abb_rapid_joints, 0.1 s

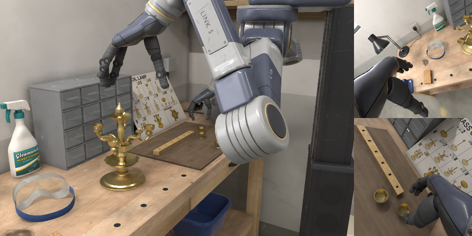R joints 101 71 -109 74 108 -41 -55, 384 -521 90, 0 1 -100, 97 25 0, 50, tips 14 14 124, 24 80 125, 7 80 125, -10 41 66, -22 40 59. L joints -92 -67 147 123 82 -115 15, 322 372 414, 0 0 -100, -100 0 0, 96, tips 15 12 123, 21 -106 124, 4 -106 125, -13 -107 122, -28 -104 102. Torso joints 759. Base. Camera 47 1016 536, 27 -92 -28, -96 -28 0
T_ROB_R: MoveAbsJ [100.8,70.7,-108.7,74.3,107.7,-40.8,-54.8], vmax, fine, tool0;
T_ROB_R: g_MoveTo 50.5;
T_ROB_R: Set_thumb [14.5,14.2,123.9];
T_ROB_R: Set_index [23.6,79.6,125.5];
T_ROB_R: Set_middle [6.5,79.6,125.0];
T_ROB_R: Set_ring [-9.7,40.7,66.3];
T_ROB_R: Set_little [-21.6,39.5,59.2];
T_ROB_L: MoveAbsJ [-92.1,-66.5,146.7,123.2,81.8,-114.6,15.4], vmax, fine, tool0;
T_ROB_L: g_MoveTo 96.0;
T_ROB_L: Set_thumb [15.0,12.0,123.1];
T_ROB_L: Set_index [21.1,-105.7,124.2];
T_ROB_L: Set_middle [4.0,-106.2,125.3];
T_ROB_L: Set_ring [-12.5,-106.9,121.5];
T_ROB_L: Set_little [-28.1,-104.4,102.2];
Set_torso [759.2];
Set_base [0.0,0.0,0.0];

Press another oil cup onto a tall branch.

T_ROB_R: MoveAbsJ [100.6,69.2,-108.2,71.7,107.5,-40.4,-56.0], vmax, fine, tool0;
T_ROB_R: g_MoveTo 50.7;
T_ROB_R: Set_thumb [14.5,13.9,123.9];
T_ROB_R: Set_index [23.6,80.1,125.5];
T_ROB_R: Set_middle [6.5,79.4,125.0];
T_ROB_R: Set_ring [-9.7,40.7,66.4];
T_ROB_R: Set_little [-21.2,39.6,58.4];
Set_base [-0.1,0.0,0.0];
